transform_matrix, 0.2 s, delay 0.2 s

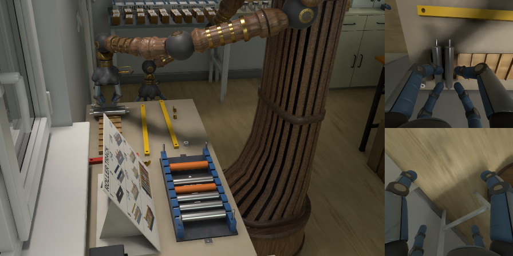R 417 -621 559, 0 0 -100, 0 100 0, 195, tips 0 -110 179, 109 0 179, 0 109 179, -109 0 179. L 722 -227 863, 0 0 -100, -58 82 0, 45, tips 0 32 179, 32 0 179, 0 -32 179, -32 0 179. Base. Camera 992 1494 1753, -32 -80 -51, -93 35 3
right matrix: -1.000 0.000 -0.002 0.417 0.000 1.000 0.002 -0.621 0.002 0.002 -1.000 0.559; gripper: 0.195; thumb: 0.000 -0.110 0.179; index: 0.109 0.000 0.179; middle: 0.000 0.109 0.179; ring: -0.109 0.000 0.179
left matrix: -0.816 -0.579 0.001 0.722 -0.579 0.816 -0.001 -0.227 0.000 -0.002 -1.000 0.863; gripper: 0.045; thumb: 0.000 0.032 0.179; index: 0.032 0.000 0.179; middle: 0.000 -0.032 0.179; ring: -0.032 0.000 0.179
base: 0.000 0.000 0.000

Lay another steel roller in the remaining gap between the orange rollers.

right matrix: -1.000 0.000 -0.003 0.417 0.000 1.000 0.002 -0.621 0.003 0.002 -1.000 0.558
left matrix: -0.815 -0.579 0.001 0.721 -0.579 0.815 -0.001 -0.226 0.000 -0.001 -1.000 0.840; thumb: 0.000 0.033 0.179; middle: 0.000 -0.033 0.179; ring: -0.033 0.000 0.179
base: 0.000 0.000 -0.001
